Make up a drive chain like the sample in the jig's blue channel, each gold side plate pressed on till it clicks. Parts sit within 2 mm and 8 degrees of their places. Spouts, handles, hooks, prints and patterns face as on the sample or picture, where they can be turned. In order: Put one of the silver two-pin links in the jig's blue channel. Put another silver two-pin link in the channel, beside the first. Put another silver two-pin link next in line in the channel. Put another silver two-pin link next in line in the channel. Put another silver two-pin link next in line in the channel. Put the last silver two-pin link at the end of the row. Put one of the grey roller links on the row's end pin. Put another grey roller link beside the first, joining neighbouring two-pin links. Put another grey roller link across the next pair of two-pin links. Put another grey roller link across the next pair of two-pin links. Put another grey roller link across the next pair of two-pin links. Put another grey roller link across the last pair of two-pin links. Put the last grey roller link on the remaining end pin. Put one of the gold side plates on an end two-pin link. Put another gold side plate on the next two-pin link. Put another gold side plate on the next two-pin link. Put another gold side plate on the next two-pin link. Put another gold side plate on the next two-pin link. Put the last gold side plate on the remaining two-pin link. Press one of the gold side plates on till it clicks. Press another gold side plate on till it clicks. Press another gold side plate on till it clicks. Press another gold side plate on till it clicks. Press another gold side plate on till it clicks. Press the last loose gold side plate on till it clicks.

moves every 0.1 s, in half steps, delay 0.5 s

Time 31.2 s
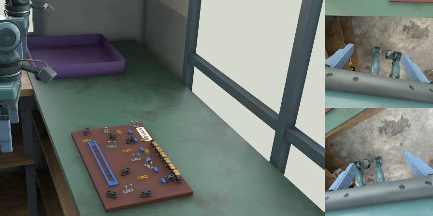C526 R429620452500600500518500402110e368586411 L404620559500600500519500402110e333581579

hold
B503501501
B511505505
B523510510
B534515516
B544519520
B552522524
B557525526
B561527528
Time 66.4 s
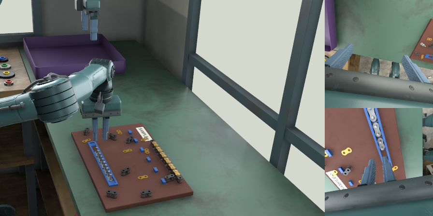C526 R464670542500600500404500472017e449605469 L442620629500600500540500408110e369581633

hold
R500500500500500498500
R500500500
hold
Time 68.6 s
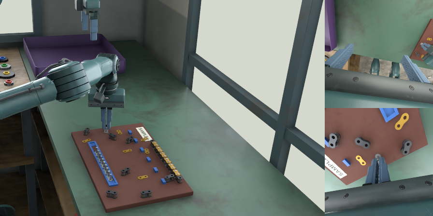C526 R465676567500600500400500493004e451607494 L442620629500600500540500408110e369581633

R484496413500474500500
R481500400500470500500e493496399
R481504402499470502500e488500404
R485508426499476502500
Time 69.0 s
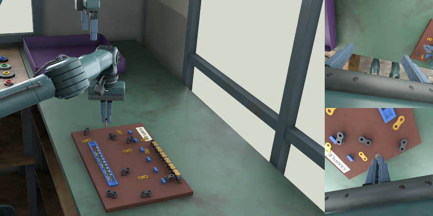C526 R465669565500600500401500490004e450604490 L442620629500600500540500408110e369581633

R491514453498484500500
R497520478
R499524494500498500500
R500520500
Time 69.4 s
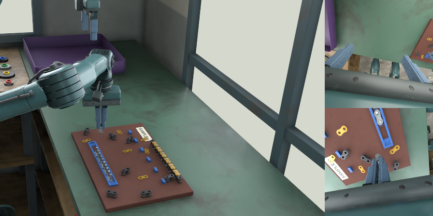C526 R461668548500600501404501471004e449603471 L442620629500600500540500408110e369581633

R500514500
hold
hold
hold
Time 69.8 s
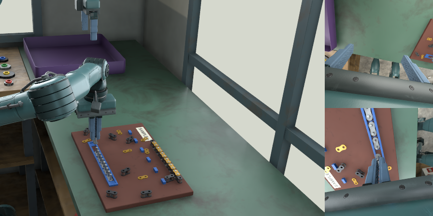C526 R460671539500600500408500462004e448605465 L442620629500600500540500408110e369581633

R500504502
R500508502
R500512500
R500512500
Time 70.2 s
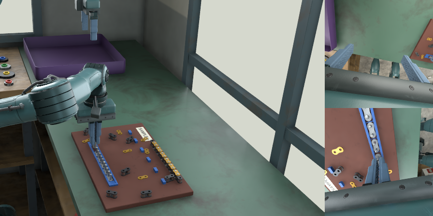C526 R460674539500600500408500462004e449606465 L442620629500600500540500408110e369581633

hold
hold
hold
R498506499
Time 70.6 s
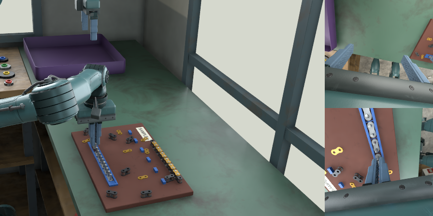C526 R460675539500600500408500462004e449607465 L442620629500600500540500408110e369581633

R496504499500498502500
hold
R498506499
R500506500
R502506500
hold
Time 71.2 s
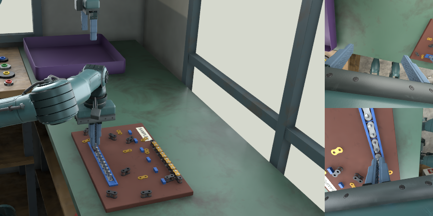C526 R460675539501600500408501462004e449607465 L442620629500600500540500408110e369581633

hold
R502502501500500500510
R500500502500500500509
hold
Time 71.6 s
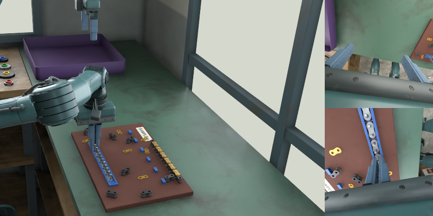C526 R460676539500600500408500461004e449607465 L442620629500600500540500408110e369581633

R500500500
R500492500
R500478500
R505470495500508498509
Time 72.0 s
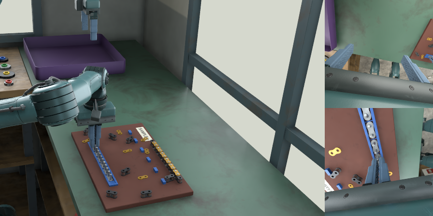C526 R460676539499600500408500461009e449607465 L442620629500600500540500408110e369581633

R514476482500522500500
R531484464500544500500
R550490441500568500500e484496457
R563494426498582500500e480498449
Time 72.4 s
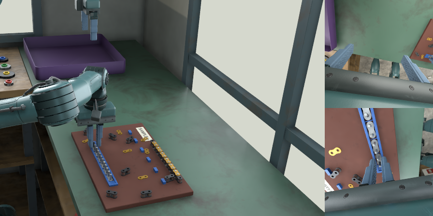C526 R460675539500600500408500461013e449607465 L442620629500600500540500408110e369581633

R568498421500588500500
R566500421500588500500
R567502419498588500500
R556508432498576500500
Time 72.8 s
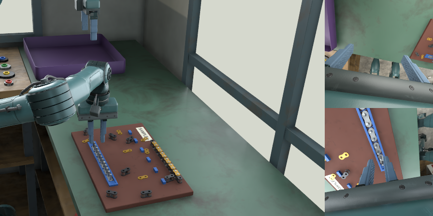C526 R464671534500600500402500482022e447606459 L442620629500600500540500408110e369581633

R540512452498556499500
R521512475500534498500
R508506492
hold
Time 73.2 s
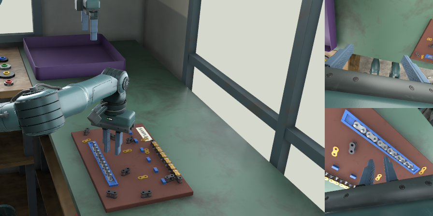C526 R477670520500600501407499537022e444607451 L442620629500600500540500408110e369581633

hold
hold
R498508500
R499518502
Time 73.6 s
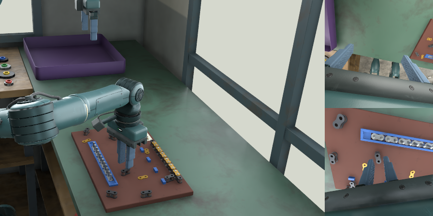C526 R486672509500600500431500572022e442609447 L442620629500600500540500408110e369581633

R499524502
R500522500500502500478
R500516500
R500508500
R500506500
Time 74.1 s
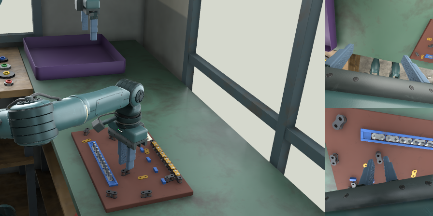C526 R486672509500600500432500573022e443610447 L442620629500600500540500408110e369581633

hold
hold
R500500500
hold
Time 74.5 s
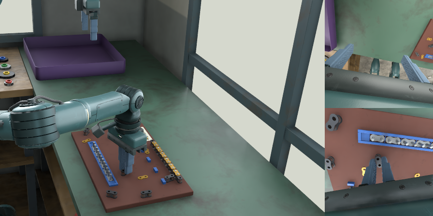C526 R486676509500600500432500574013e443611447 L442620629500600500540500408110e369581633

hold
hold
R500500500500500500510
R500500500500500500509
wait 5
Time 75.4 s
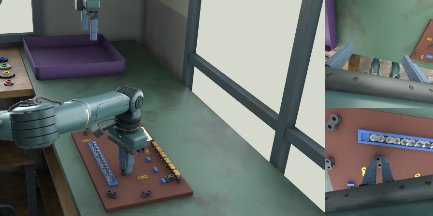C526 R486676509500600500432500574018e443611447 L442620629500600500540500408110e369581633

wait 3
R500496500
R500490500
R500482500
R498478500
R500480500
R500486500
R502496500
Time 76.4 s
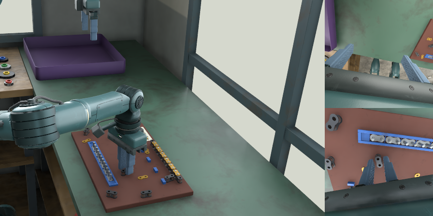C526 R486676509500600500432500574022e443611447 L442620629500600500540500408110e369581633

hold
hold
R500502498
hold
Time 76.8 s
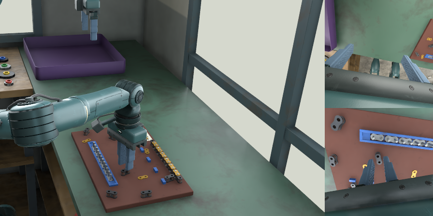C526 R485672509500600500432500574022e443610447 L442620629500600500540500408110e369581633

hold
R500510502
R499518502
R499524502
R500524500500500500478
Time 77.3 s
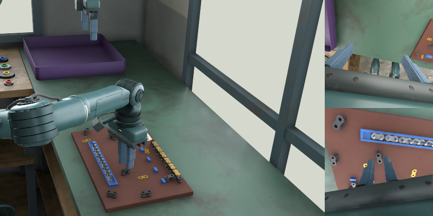C526 R486672509500600500432500574022e443610447 L442620629500600500540500408110e369581633

R500518500
R500508500
hold
hold
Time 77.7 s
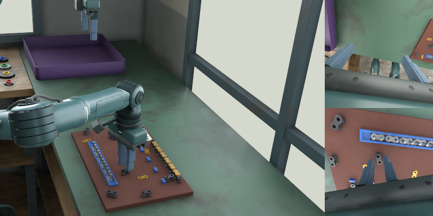C526 R486674509500600500432500574022e443611447 L442620629500600500540500408110e369581633

hold
hold
hold
hold
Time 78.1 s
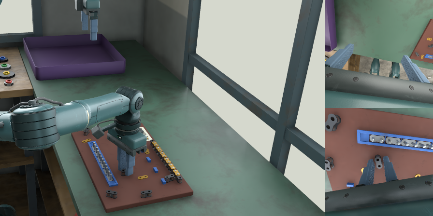C526 R486677509500600500432500574022e443612447 L442620629500600500540500408110e369581633

R500490500
R500480500
R500470500
R500468500500496500500
R497474497500484500500
R494486491500468500500
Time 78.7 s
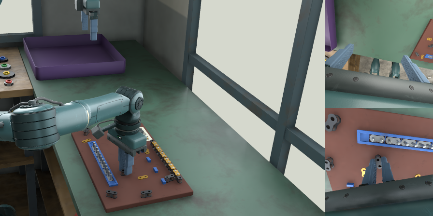C526 R486677509500600500432500574013e443612447 L442620629500600500540500408110e369581633

R486492483500444500500e490500484
R480494478500424500500
R478494474500414500500
R477498472500412502500
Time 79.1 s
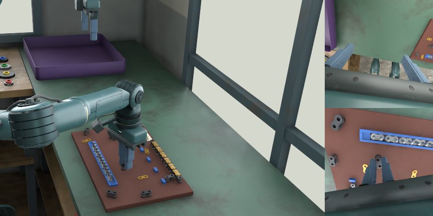C526 R486672509500600500432500573013e443610446 L442620629500600500540500408110e369581633

R477500472500412502500
R478502474500416500500e483512473
R483504481500432500500
R489506488500452500500
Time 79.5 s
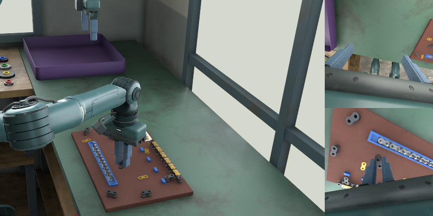C526 R482669505501600500407500536013e440612441 L442620629500600500540500408110e369581633

R495510495500476500500
R498510499500492500500
hold
hold
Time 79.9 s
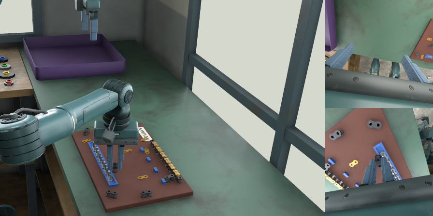C526 R478669499500600500403500476013e436615435 L442620629500600500540500408110e369581633

hold
R502502500
R502504500
R500508498
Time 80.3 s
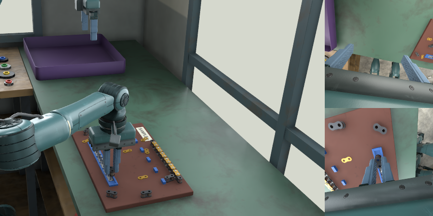C526 R477671498500600500408500462013e436616435 L442620629500600500540500408110e369581633

R500510498
R500512500
R500512500
R500512500
R500512500
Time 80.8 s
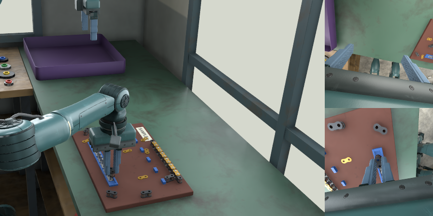C526 R477672498500600500408500462013e436616435 L442620629500600500540500408110e369581633

R500512502
R500508500
R498504499
R498502499
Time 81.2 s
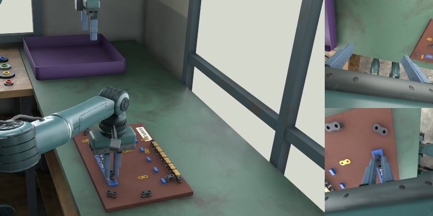C526 R477674498500600500408500462013e436617434 L442620629500600500540500408110e369581633

R500504500
hold
hold
R500502500500500500510
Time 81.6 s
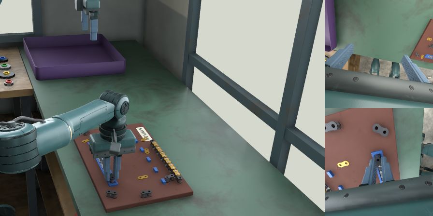C526 R477676498500600500408500462013e437617434 L442620629500600500540500408110e369581633

R500502500500500500506
hold
hold
hold
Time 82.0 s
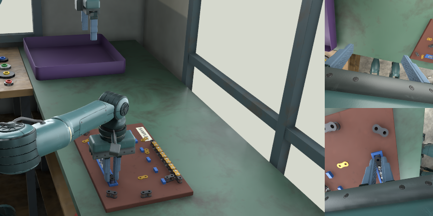C526 R477677498500600500408500462013e436618434 L442620629500600500540500408110e369581633

R500494500
R500486500
R500478500
R500476500500498500503
R501480496500488500500
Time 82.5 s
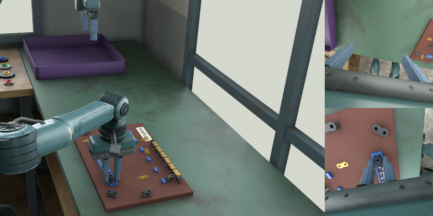C526 R477677498500600500408500462019e437618434 L442620629500600500540500408110e369581633

R503486485500472500500
R503492469500448500500e486504485
R506494454500426500500e480512476
R506496445500414500500e477518472
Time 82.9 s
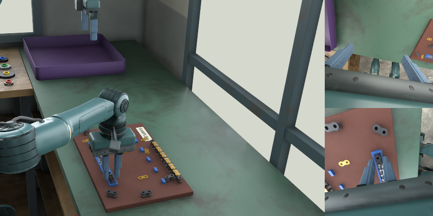C526 R477674498500600500408500462019e436617434 L442620629500600500540500408110e369581633

R508500445500410500500e477520472
R506504455500424500500
R503508470500446500500
R501508485500470500500
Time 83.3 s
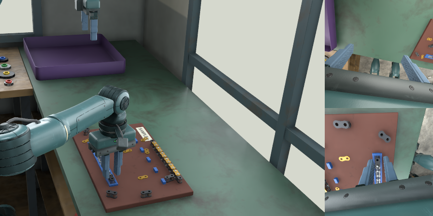C526 R478671494500600500421500438022e435617432 L442620629500600500540500408110e369581633

hold
hold
R500508502500502500500
R500518502
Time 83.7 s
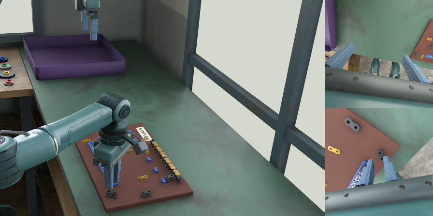C526 R479672483500600500470500404022e429622426 L442620629500600500540500408110e369581633

R500524500500502500500
R500522500500502500478
R500514500
R500508500
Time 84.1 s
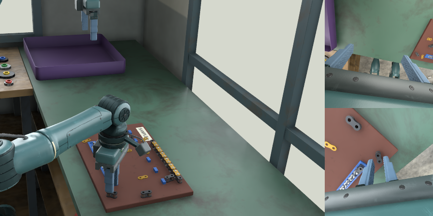C526 R479672482500600500475500403022e429622426 L442620629500600500540500408110e369581633

hold
hold
hold
hold
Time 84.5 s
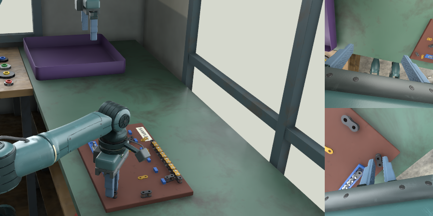C526 R479677483500600500474500403014e429623426 L442620629500600500540500408110e369581633

R500494500
R500482500
R502468500
R500464502500502500500
R498470511498514500500
R494480526498532500500
R489488550500558500500e518472525
R486494571500578500500
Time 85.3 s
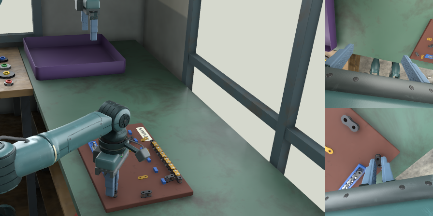C526 R479674483500600500474500403013e429623426 L442620629500600500540500408110e369581633

R482496582500588500500
R482502580500586500500
R487506560500570500500
R493508539500548500500
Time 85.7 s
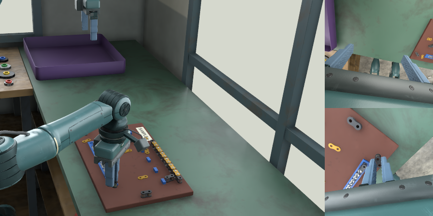C526 R479669485500600500464500407013e430621427 L442620629500600500540500408110e369581633

R496510517502526500500
R497510505
R500506500
hold
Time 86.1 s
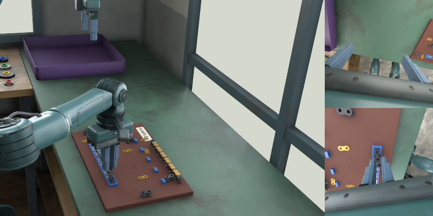C526 R475668501500600500418500442013e437615436 L442620629500600500540500408110e369581633

hold
hold
hold
R500504500
